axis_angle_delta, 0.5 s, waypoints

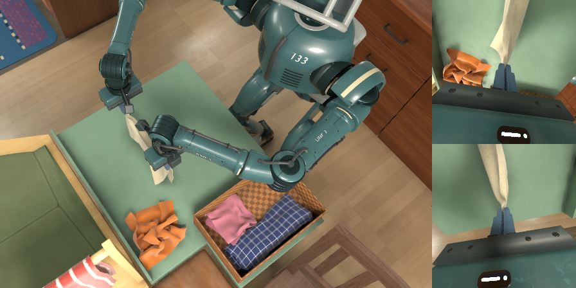R 539 -190 114, 2 0 -100, 100 0 2, 2. L 537 34 115, 2 0 -100, -100 0 -2, 2. Base. Camera 734 437 1212, -28 -31 -91, -79 61 4

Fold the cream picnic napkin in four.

right position: -3.8 0.1 -2.1; rotation: -0.01 -1.00 0.00 6.5; gripper: 0.0
left position: -3.9 0.1 -2.2; rotation: -0.06 -1.00 0.01 6.4; gripper: 0.0
